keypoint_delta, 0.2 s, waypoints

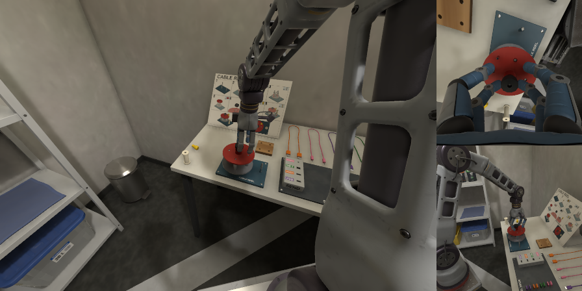R 100 384 481, 0 100 0, -6 0 -100, 48, tips 18 -32 146, 18 32 146, -18 21 148, -18 -21 148. Base. Head -10 39. Camera 514, 0 63 78, 100 0 0

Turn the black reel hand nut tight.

R500501500500500505500500496t500500500i500500500m500474489r500523490 B500500500
